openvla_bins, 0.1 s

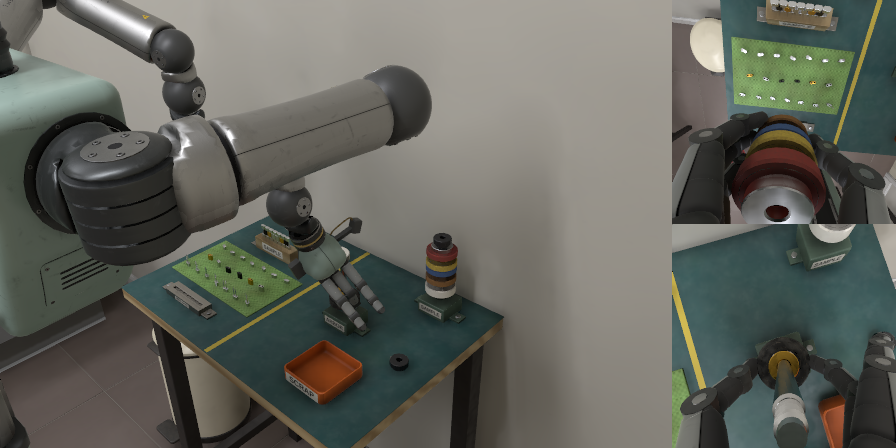R 13 133 1205, 39 71 59, 52 36 -78, 49, tips 0 -35 144, 23 93 137, 0 32 146, -23 97 134. L -266 -34 1278, 4 87 49, 73 31 -61, 51, tips 0 33 145, 23 -26 146, 0 -36 147, -23 -27 146. Base. Camera 1530, -5 -87 -50

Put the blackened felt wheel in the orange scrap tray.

128 124 126 128 128 128 69 128 129 128 128 128 128 128 127 127 128 127 129 128 128 128 128 128 128 74 128 128 128 128 128 128 128 128 128 128 128 128 128 128 128
